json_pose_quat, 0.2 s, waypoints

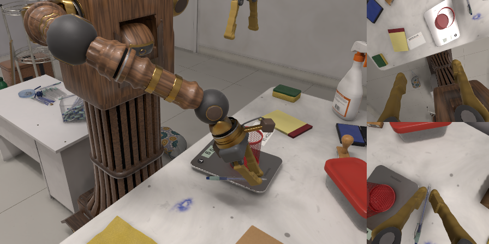R 640 -99 92, 41 32 -85, 43 -89 -13, 8. L 425 122 345, 0 0 -100, 0 -100 0, 100. Camera 914 -640 591, -58 63 -52, 73 68 0
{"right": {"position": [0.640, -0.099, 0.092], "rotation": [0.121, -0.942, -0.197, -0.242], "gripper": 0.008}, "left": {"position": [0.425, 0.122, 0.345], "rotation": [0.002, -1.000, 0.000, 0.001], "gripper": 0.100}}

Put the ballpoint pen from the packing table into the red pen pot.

{"right": {"position": [0.612, -0.049, 0.167], "rotation": [0.261, -0.835, -0.336, -0.349], "gripper": 0.006}, "left": {"rotation": [0.002, -1.000, 0.000, 0.000]}}
